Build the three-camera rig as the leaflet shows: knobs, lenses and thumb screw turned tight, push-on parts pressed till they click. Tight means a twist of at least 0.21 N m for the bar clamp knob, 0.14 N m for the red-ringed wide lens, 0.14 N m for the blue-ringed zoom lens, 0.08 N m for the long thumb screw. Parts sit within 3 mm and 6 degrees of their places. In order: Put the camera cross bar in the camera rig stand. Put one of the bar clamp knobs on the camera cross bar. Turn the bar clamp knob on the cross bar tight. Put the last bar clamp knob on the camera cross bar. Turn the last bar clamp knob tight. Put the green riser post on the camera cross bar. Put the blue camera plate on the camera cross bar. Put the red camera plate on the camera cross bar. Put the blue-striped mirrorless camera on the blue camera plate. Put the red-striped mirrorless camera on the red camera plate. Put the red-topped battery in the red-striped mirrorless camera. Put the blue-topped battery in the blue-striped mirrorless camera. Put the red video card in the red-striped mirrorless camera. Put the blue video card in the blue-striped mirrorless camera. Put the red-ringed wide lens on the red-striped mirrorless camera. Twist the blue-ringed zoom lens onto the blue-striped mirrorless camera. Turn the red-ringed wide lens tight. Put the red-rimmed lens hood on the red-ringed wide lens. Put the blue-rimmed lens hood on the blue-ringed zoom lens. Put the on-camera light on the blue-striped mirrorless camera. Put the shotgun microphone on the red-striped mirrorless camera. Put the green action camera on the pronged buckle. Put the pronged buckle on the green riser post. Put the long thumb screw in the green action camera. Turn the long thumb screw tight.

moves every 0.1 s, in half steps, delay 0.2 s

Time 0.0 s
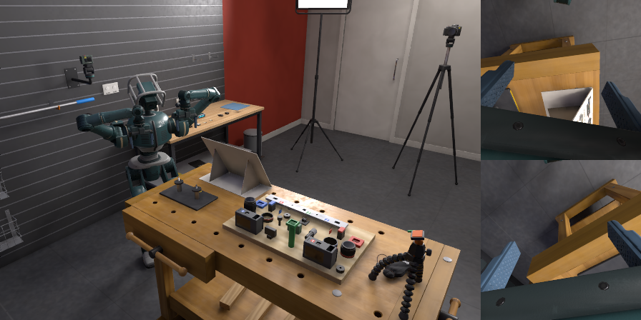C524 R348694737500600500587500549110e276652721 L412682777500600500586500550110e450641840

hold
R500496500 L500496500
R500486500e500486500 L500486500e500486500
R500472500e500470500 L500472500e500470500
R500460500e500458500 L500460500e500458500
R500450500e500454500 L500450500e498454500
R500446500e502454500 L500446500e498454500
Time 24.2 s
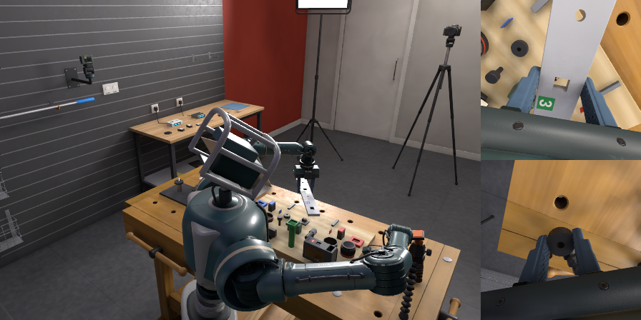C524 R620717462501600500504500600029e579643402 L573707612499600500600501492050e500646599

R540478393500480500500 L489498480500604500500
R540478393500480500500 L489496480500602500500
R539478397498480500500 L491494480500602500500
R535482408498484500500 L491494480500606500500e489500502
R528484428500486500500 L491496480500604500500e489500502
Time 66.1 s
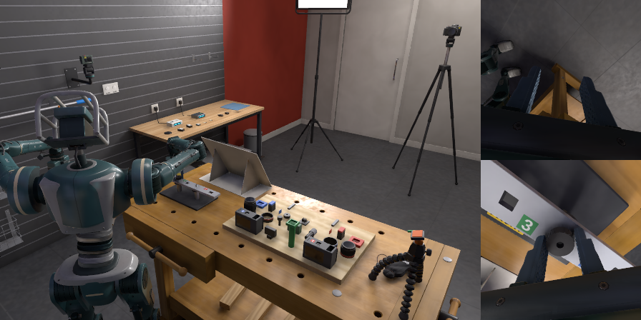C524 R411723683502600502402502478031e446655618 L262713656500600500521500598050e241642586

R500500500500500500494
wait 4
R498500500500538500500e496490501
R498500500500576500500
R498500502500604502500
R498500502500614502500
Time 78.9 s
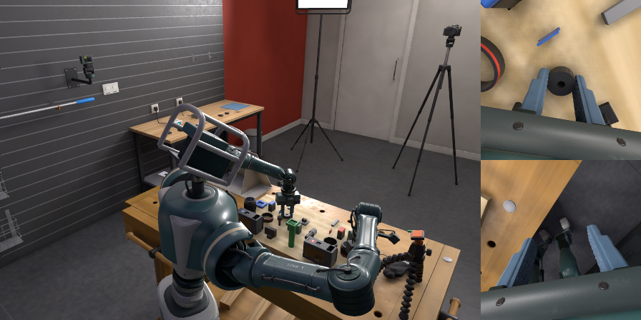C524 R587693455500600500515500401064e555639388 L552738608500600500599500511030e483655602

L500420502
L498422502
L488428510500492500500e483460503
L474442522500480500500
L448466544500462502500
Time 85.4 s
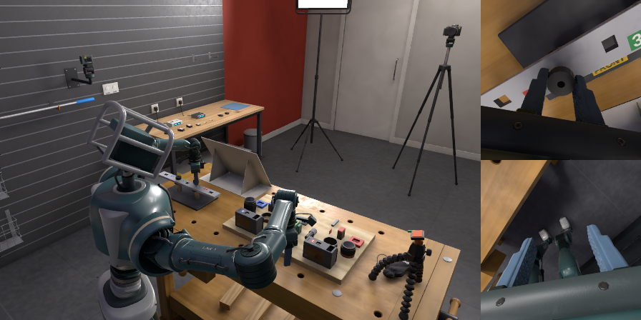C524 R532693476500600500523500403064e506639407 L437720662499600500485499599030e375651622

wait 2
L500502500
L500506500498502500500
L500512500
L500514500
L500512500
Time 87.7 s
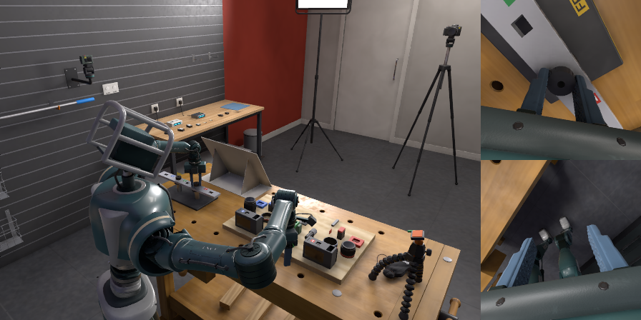C524 R532693476500600500523500403064e506639407 L436723661499600500599501485030e375653622

L499500504500622498500
L499500504500622500500e502498500
L499500504500622500500
L501500504500620498500
L501500504500622498500
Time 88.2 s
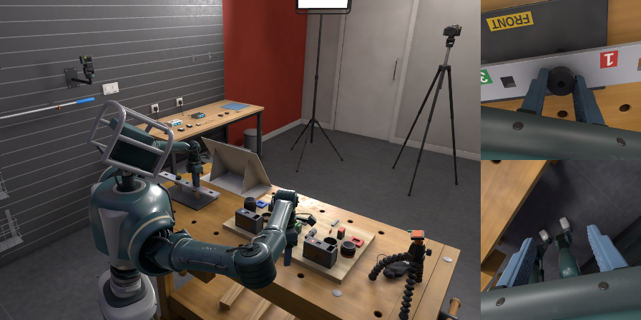C524 R532693476500600500523500403064e506639406 L436723662499600500541501409030e375653622

L501500504500622500500
L502500502500622500500e502500500
L502500502500622500500
L502500502500624500500
L502500502500622500500
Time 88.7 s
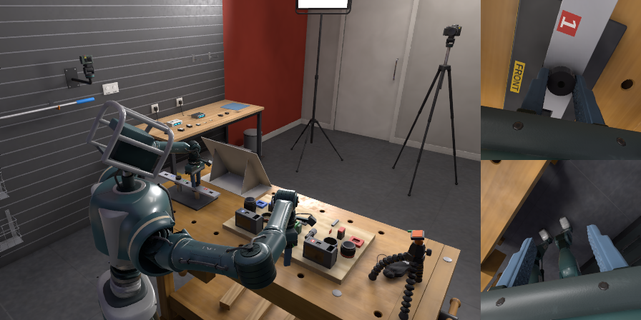C524 R532693476500600500523500403064e506639407 L436723662499600501439500421030e375654622

L502500502500622500500e504498501
L502500500500622500500
L502500500500618500500
L502500500500602500510
L502500500500532500500
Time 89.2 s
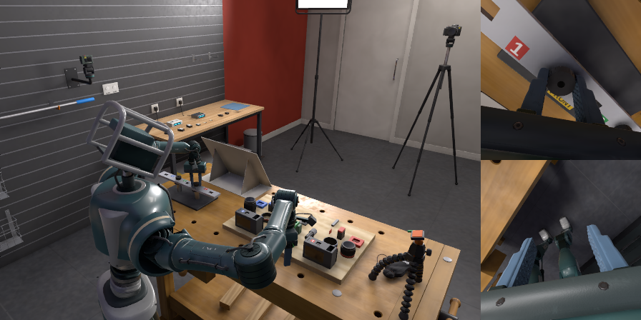C524 R532693476500600500523500403064e506639407 L436723662500600501405500530030e375654622

L500500500500458500500
L500500500500408500500e498492498
L498500500500386500500
L500500500500376500500
L498500502500378500500
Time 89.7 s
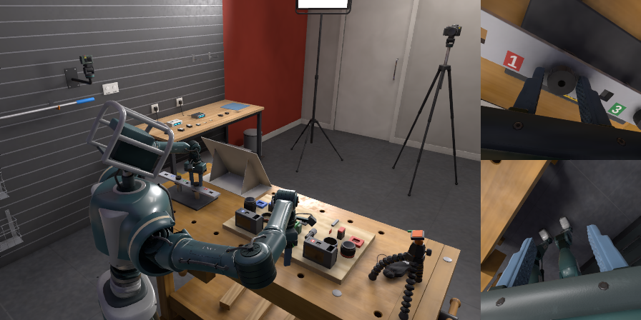C524 R532693476500600500523500403064e506639407 L436723662500600501404500528040e375654622

L498500502500376500500
L498500500500378500500e502496500
L498500498500378500500
L500500498500376498500
L498500500500378498500
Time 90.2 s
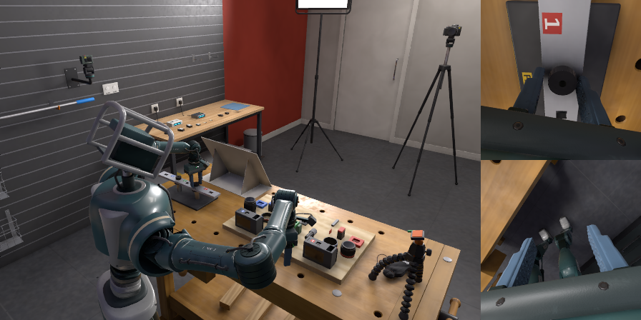C524 R532693476500600500523500403064e506640407 L436723662499600501431500427040e375654622

L500500500500378500500e504496501
L500500498500378500500
L502500498500378500500
L498500500500376500500
L500500500500376500500e500492498
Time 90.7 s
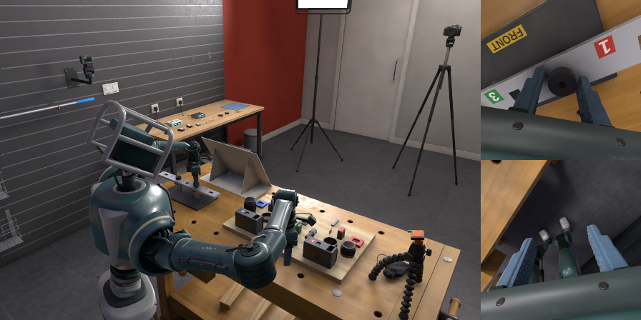C524 R532693477500600500523500403064e506639407 L436723662499600501533501406040e375653622

L500500498500376500500
L502500498500376500500
L502500500500378500500
L502500500500378500500
L502500500500378500500e504496501
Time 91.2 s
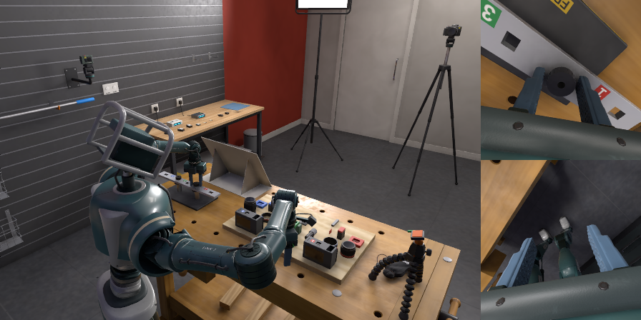C524 R532693476500600500523500403064e506640407 L436723662499600500599501488040e375652622

L500500500500378500500
L500500500500378500500
L500500500500378500500
L502500502500378500500e502492498
L502500502500390500500
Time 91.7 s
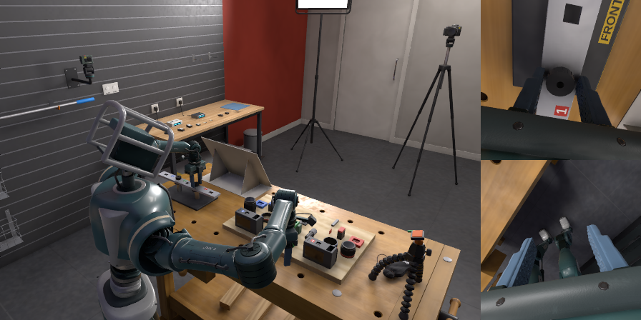C524 R532693476500600500523500403064e506639407 L436723662499600500557500582040e375652622

L500498500500430500500
L500500500500472500500
L500500500
hold
L500500498500506500460
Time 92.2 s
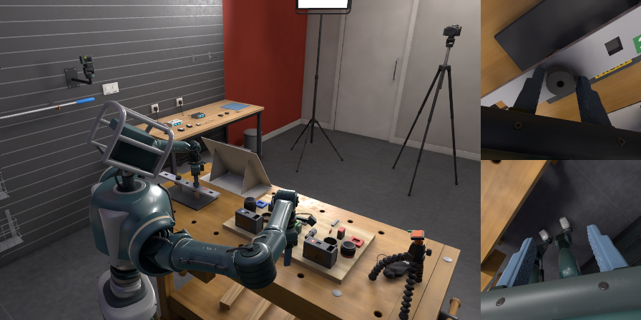C524 R532693476500600500523500403064e506639407 L437723662500600500485500599040e376651622

L500500500500538500500
L500500500500572500500
L498502500500600500500
L498502500500616500500
L498502502500620500500e502498500
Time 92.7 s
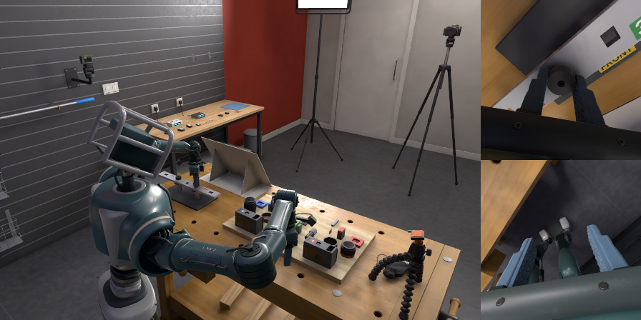C524 R532693476500600500523500403064e506639407 L437723662500600500510500599031e376652622

L498502502500622500500
L498502502500624500500
L497502504500620500500
L497502504500622500500
L499502504500624500500
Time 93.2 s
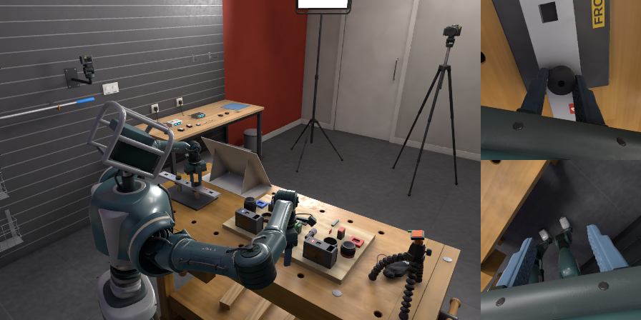C524 R532693476500600500523500403064e506640407 L436723661499600500592501539031e375652622

L499502504500622500500e504496501
L499502504500622500500
L499502504502620500500
L501502504502620500500
L501502504500622500500
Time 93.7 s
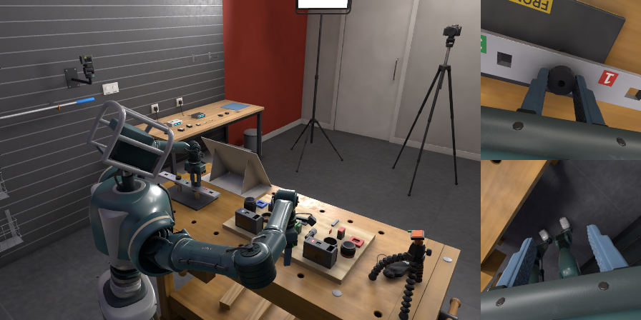C524 R532692476500600500523500403064e506639407 L436723661499600500576501435031e375653622

L501502504500624500500
L501502504502624500500e502498500
L503502505500622498500
L504502503500622500500
L504502503502622498500
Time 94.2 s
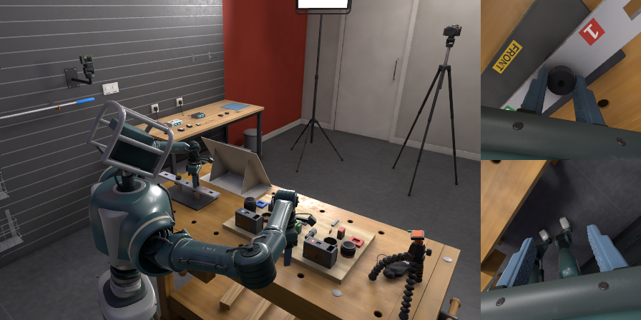C524 R532693476500600500523500403064e506639407 L436723662499600501477500403031e375654622

L504502503500624498500
L504500501500624500500e504500501
L504500501500622500500
L502500500500622500500
L502500500500618498500
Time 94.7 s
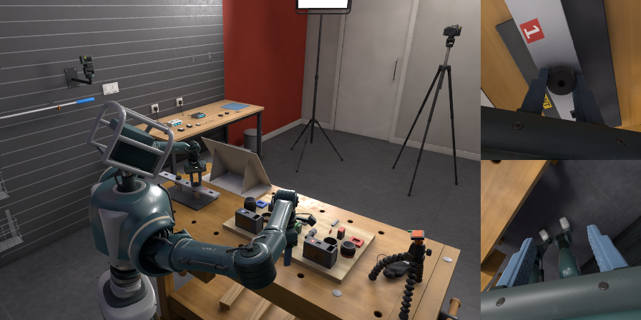C524 R532693476500600500523500403064e506640407 L436723662499600501403500476031e375654622

L502500500500602500510e498496498
L500500500500534500500
L500500500500458500500
L498502500500406500500
L498502500500386500500
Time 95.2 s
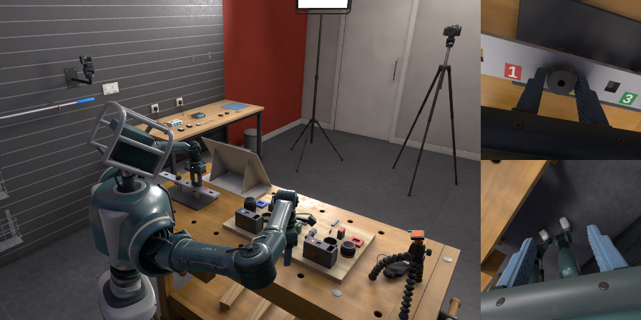C524 R532693476500600500523500403064e506640407 L437723662500600501417499556040e375654622

L498500500500378498500
L500500500500378498500e500492500
L500500500500378500500
L500500500500376500500
L498500500500376500500
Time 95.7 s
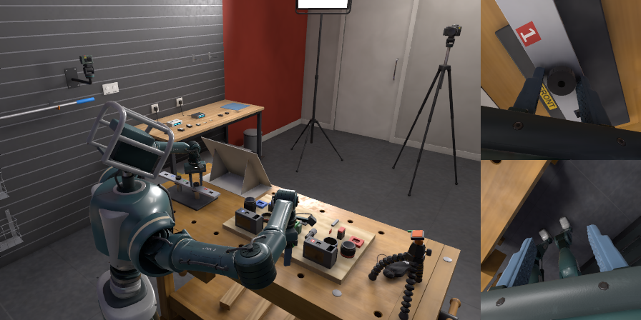C524 R532692477500600500523500403064e506639407 L436723662500600501411500454041e375653622

L498500500500380500500
L498500500500380500500
L500500498500376500500e498494498
L500500498500376500500
L502498498500376500500
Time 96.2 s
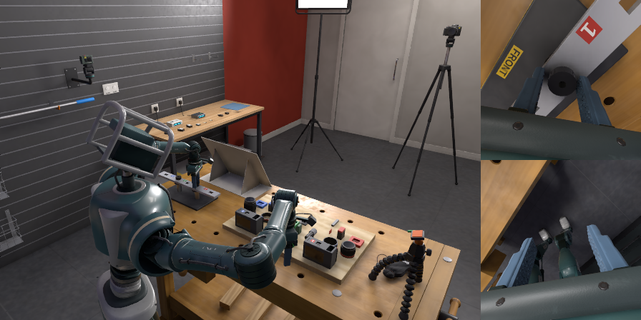C524 R532693476500600500523500403064e506640407 L436723662499600501501501400041e375653622

L500500500500378500500
L500500500500378500500
L500500500500378500500e502496500
L500500498500378500500
L502500498500376500500
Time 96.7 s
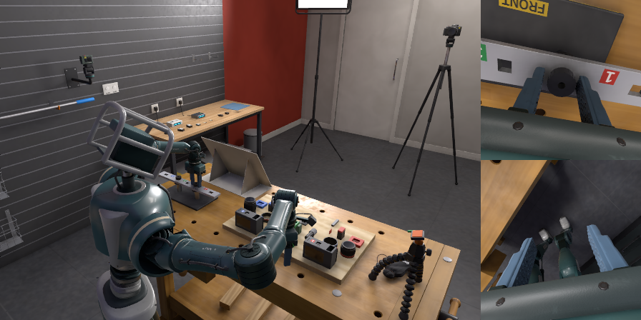C524 R532693476500600500523500403064e506640407 L436723662499600500584501446041e375653622

L502500500500378500500
L502500500500378500500e500492498
L502500500500378500500
L502500500500378500500
L500500502500378500500
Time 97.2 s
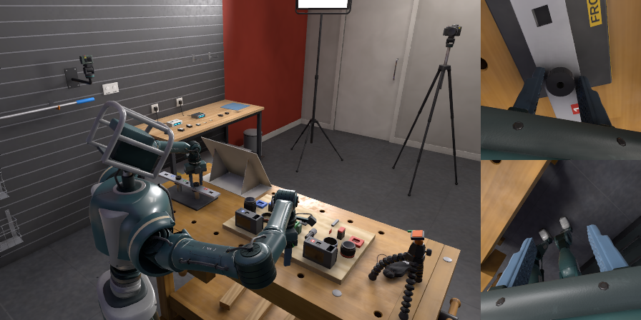C524 R532693476500600500523500403064e506640407 L436723662499600500586501551041e375652622

L500500502500380500500
L500500500500388500500
L500500500500430500500e504492501
L500500500500472500500
hold
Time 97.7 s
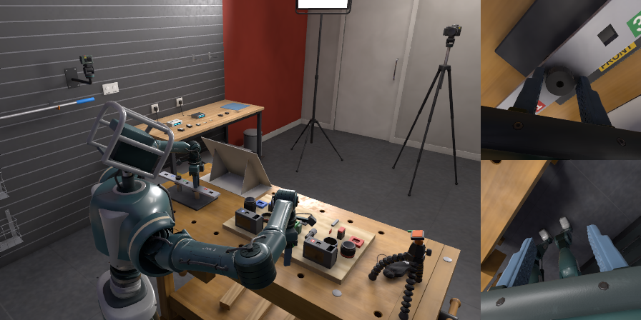C524 R532693476500600500523500403064e506640407 L437723662500600500498500600041e375652622

hold
L500500500500536500460
L500500498500576500500
L500502498500602500500
L498502500500614500500
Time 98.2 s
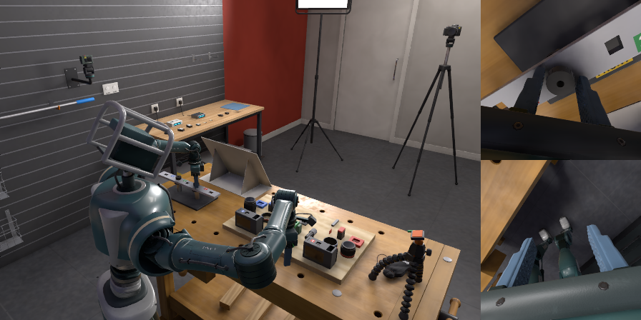C524 R532693476500600500523500403064e506639407 L437723662500600500494500600035e376651622

L498502502500620500500
L498502502500624500500
L498502502500624500500e502498500
L497502504500622500500
L497502504502622500500
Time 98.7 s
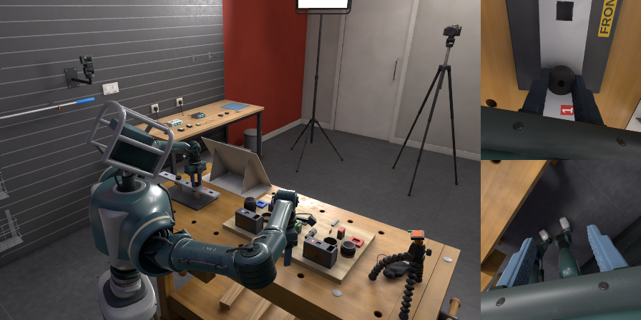C524 R532693476500600500523500403064e506639407 L437723661500600500581501558029e375653622

L499502504502622500500
L499502504500624500500
L499502504500622500500e502500500
L499500504502622500500
L501500504500624500500
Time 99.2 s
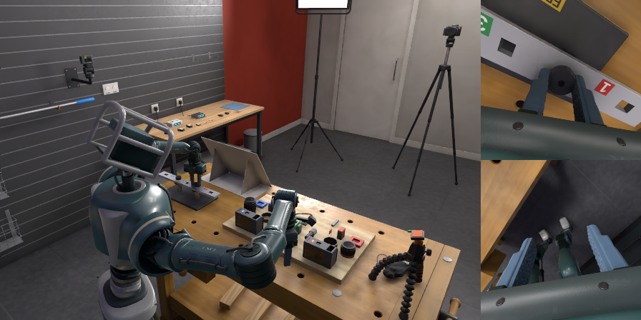C524 R532693476500600500523500403064e506639407 L436723661499600500583501445029e375653622

L501500504500622500500
L501500504500624498500e500498500
L503500505500624498500
L504500503500622498500
L504500503500622498500
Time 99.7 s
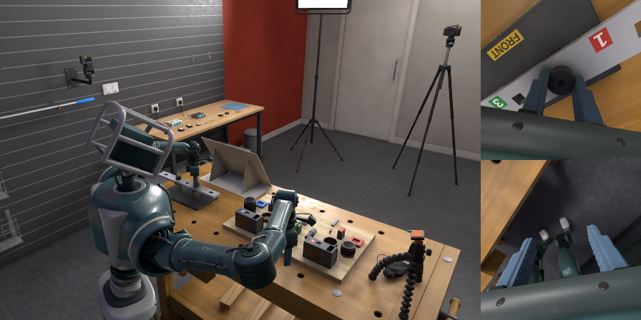C524 R532693476500600500523500403064e506639407 L436723662499600500488500401029e375653622

L504500503500622500500
L504500501500622500500e504500501
L504500501500622498500
L504500501500624500500
L502500500500624500500
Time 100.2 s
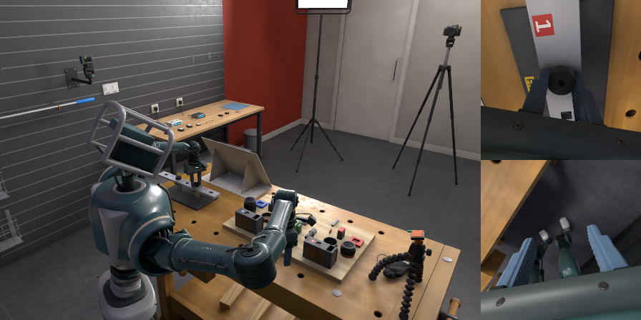C524 R532693476500600500523500403064e506639407 L436723662499600501407500464029e375654622

L502500498500620500500e504496501
L502500498500602500511
L500500500500534500500
L500500500500456500500
L498502502500406500500
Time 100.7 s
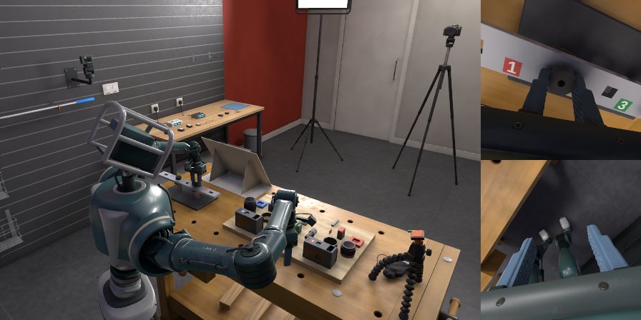C524 R532693476500600500523500403064e506640407 L437723662500600501416500555029e375654622

L498502500500386500500
L498500500500380500500
L500498500500378500500e498494498
L498500500500378500500
L500500500500378498500
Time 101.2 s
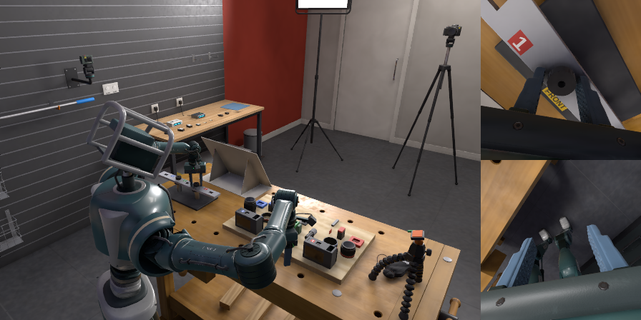C524 R532693476500600500523500403064e506640407 L436723662500600501401500484040e375655622

L498500500500378498500
L498500500500376500500e502496500
L500500498500378500500
L502498498500378500500
L500500500500378500500
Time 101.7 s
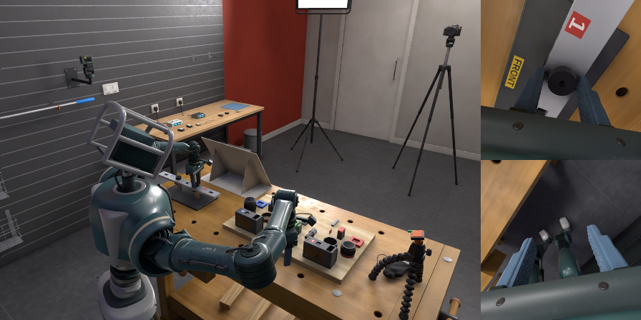C524 R532693476500600500523500403064e506640407 L436723662499600501469501405040e375654622

L498500500500376500500e502496500
L500500498500378500500
L502500498500378500500
L500502500500378500500
L500500500500376500500e504494501
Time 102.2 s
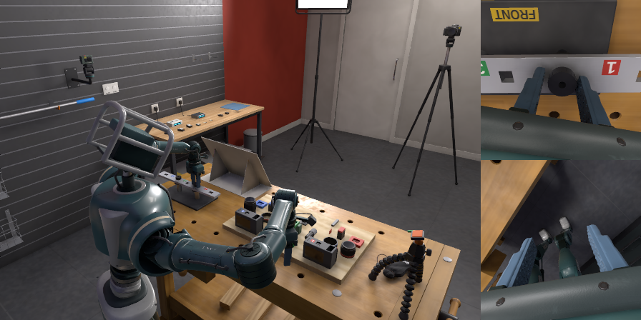C524 R532693477500600500523500403064e506639407 L436723662499600500571501429040e375653622

L500500500500376500500
L502498498500378500500
L502500500500378500500
L502500500500378500500
L500500500500378500500e504492501
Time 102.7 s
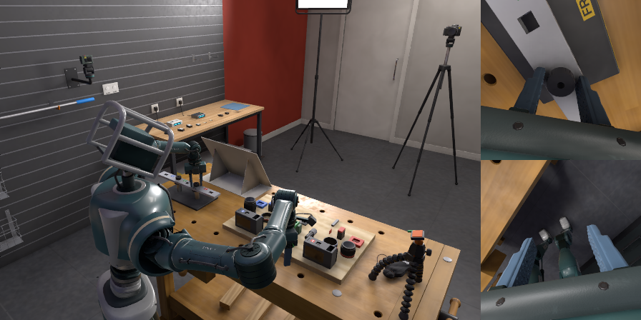C524 R532693476500600500523500403064e506639407 L436723662499600500591501541040e375653622

L500500500500378500500
L502500502500380500500
L502500502500388500500
L500500500500430500500
L500500500500472500500
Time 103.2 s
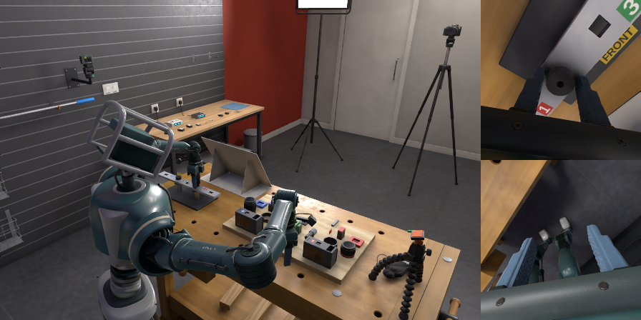C524 R532693476500600500523500403064e506639407 L437723662500600500517500599040e376652622

L500500500
hold
L500500500500506500460
L500500498500538500500
L500500498500572500500
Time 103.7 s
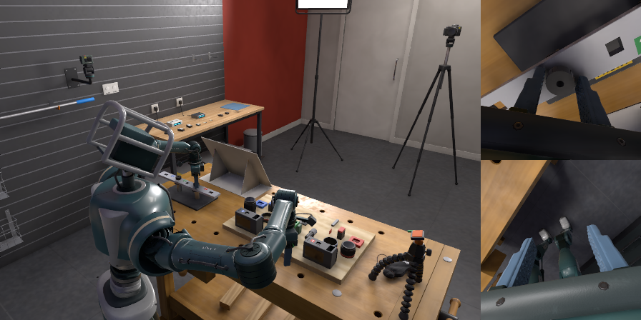C524 R532693476500600500523500403064e506639407 L437723662500600500485500599040e376652622

L498502500500600500500
L498502500500614500500e500500500
L498502502500622500500
L498502502500624500500
L498502502500622500500
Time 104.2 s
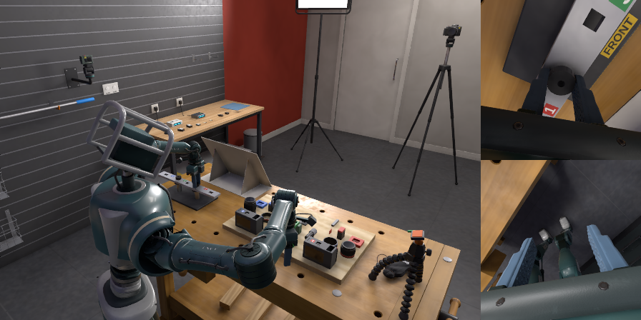C524 R532693476500600500523500403064e506639407 L437723661500600500549500587029e376652622

L498502502502622500500e498498500
L497502504502624500500
L499500504500624500500
L499500504500622500500
L499500504500622500500
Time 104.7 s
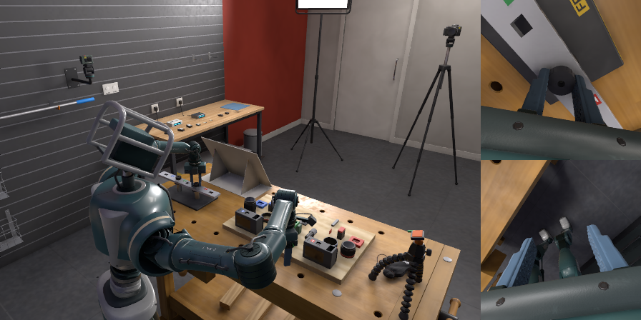C524 R532693476500600500523500403064e506639407 L436723661499600500600501496029e375653622

L499500504500622500500e502498500
L499500504500622500500
L499500504500622500500
L501500504500624500500
L501500504500624500500
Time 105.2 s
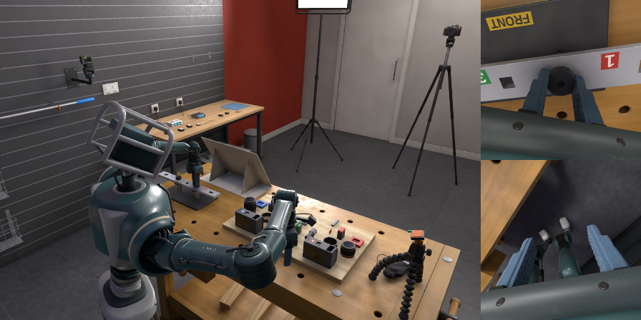C524 R532693476500600500523500403064e506639407 L436723662499600501542501409029e375653622

L501500504500622500500e504498501
L502500502500622500500
L502500502500620500500
L502500502500622500500
L502500502500622500500
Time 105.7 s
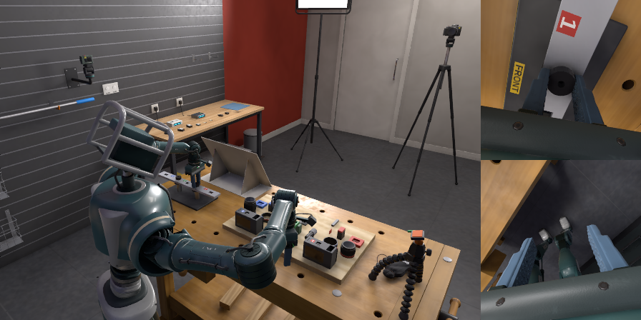C524 R532693476500600500523500403064e506639407 L436724662499600501438500422029e375654622

L502500502500624500500e504500501
L502500502500622500500
L502500500500618500500
L502500500500602500511
L502500500500532500500
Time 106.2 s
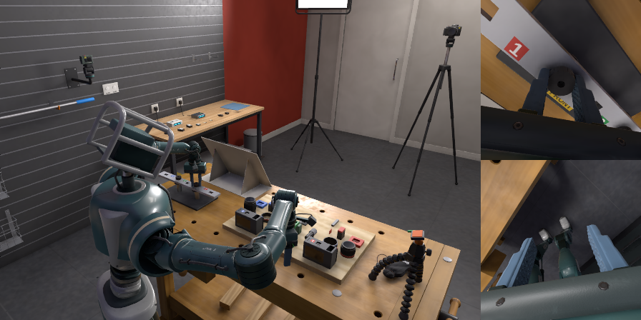C524 R532693476500600500523500403064e506640406 L436724662500600501402499519029e375654622

L500500500500460500500e502496500
L500500500500408500500
L500500500500386498500
L498502500500378498500e498494500
L498500500500378500500
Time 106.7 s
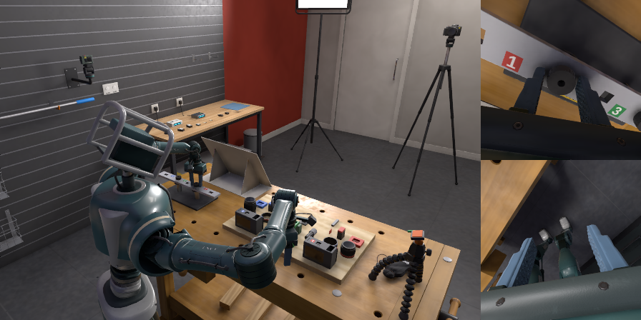C524 R532693476500600500523500403064e506639407 L437724662500600501401499517040e375655622

L500498500500380500500
L498500500500376500500
L498500500500378500500
L498500500500378500500
L500500500500378500500e504496501
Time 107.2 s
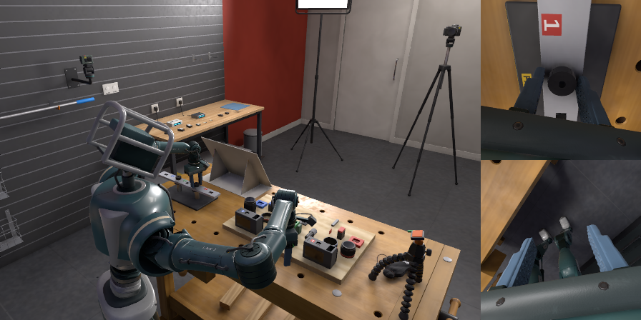C524 R532693476500600500523500403064e506639407 L436724662499600501432500427040e375654622

L500500498500376500500
L500500498500376498500
L500502498500378498500
L500500500500378500500e500494498
L500500500500376500500
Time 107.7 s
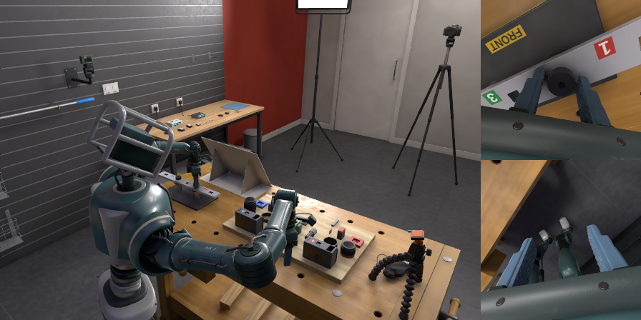C524 R532693476500600500523500403064e506639407 L436724662499600501534501406040e375654622

L502498500500378500500
L500500498500376500500
L500500500500378500500
L502500500500378500500e506494501
L502500500500378500500
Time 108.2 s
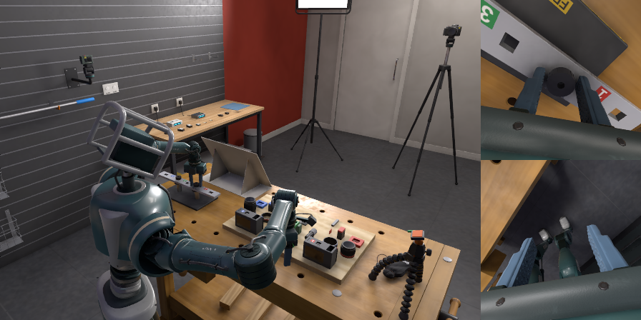C524 R532693476500600500523500403064e506640407 L436724662499600500599501487040e375653622

L502500500500376500500
L500500500500376500500
L500500500500378500500e504494501
L500500500500382500500
L502500502500390500500
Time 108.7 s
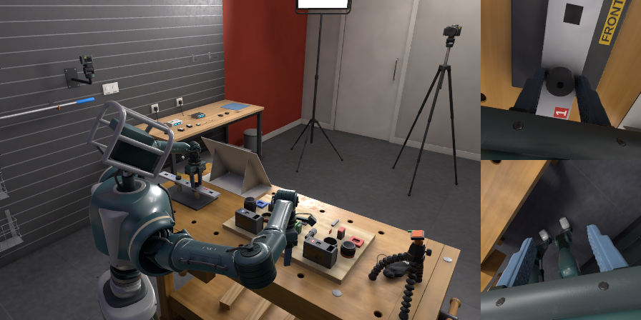C524 R532693476500600500523500403064e506639407 L437724662499600500547500588040e376652622

L502500502500430498500
hold
L500500500500496500500
hold
hold
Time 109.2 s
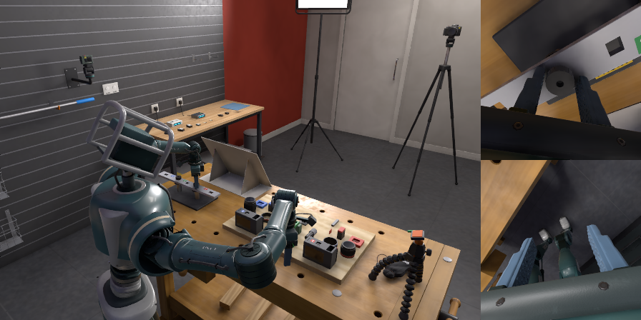C524 R532693476500600500523500403064e506639407 L437724662500600501485499599040e376652622

L500500500500500500494
hold
hold
L500500500500500500494
hold
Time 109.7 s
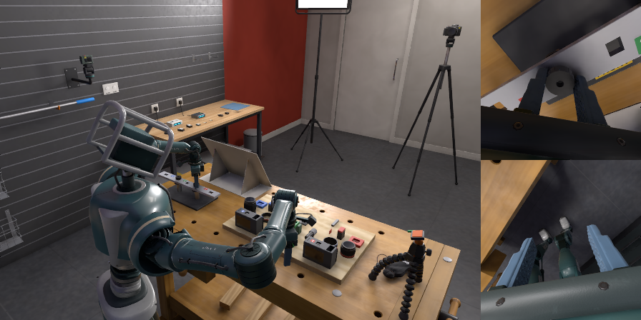C524 R532693476500600500523500403064e506639407 L437724662500600500485500599034e376652622

L500500502500500500494
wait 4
L500500502500536500500
L500500500500576500500
L498500500500604500500
L498500500500616500500e500498500
